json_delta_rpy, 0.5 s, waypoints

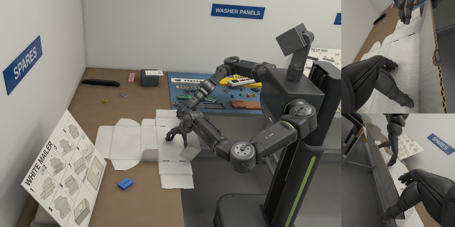R 477 -167 848, 29 14 -95, 70 64 31, 81, tips 13 -11 103, 18 89 104, 4 89 105, -11 90 102, -24 88 86. L 532 20 818, -4 6 -100, -66 75 7, 81, tips 13 10 103, 18 -89 104, 3 -89 104, -11 -90 102, -23 -87 86. Base. Camera 712 1239 1709, -9 -85 -51, -100 6 8

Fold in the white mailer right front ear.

{"right": {"position": {"x": 2.6, "y": 0.2, "z": 0.0}, "thumb": {"thumb_x": -0.1, "thumb_y": -0.2, "thumb_z": 0.5}, "index": {"index_x": 0.1, "index_y": -0.1, "index_z": 0.0}, "middle": {"middle_x": -0.2, "middle_y": -0.2, "middle_z": -0.3}, "ring": {"ring_x": 0.0, "ring_y": -0.3, "ring_z": 0.1}}, "left": {"position": {"x": 0.0, "y": 0.7, "z": -7.4}, "rotation": {"roll": 0.9, "pitch": 1.3, "yaw": -0.1}, "thumb": {"thumb_x": 0.2, "thumb_y": 0.8, "thumb_z": 0.3}, "index": {"index_x": -0.1, "index_y": 0.1, "index_z": 0.3}, "middle": {"middle_x": 0.6, "middle_y": -5.9, "middle_z": 0.9}, "ring": {"ring_x": 0.1, "ring_y": 0.0, "ring_z": 0.0}, "little": {"little_x": -0.2, "little_y": -1.1, "little_z": -0.8}}, "base": {"forward": 0.1, "left": -0.1, "turn_left": 0.0}}
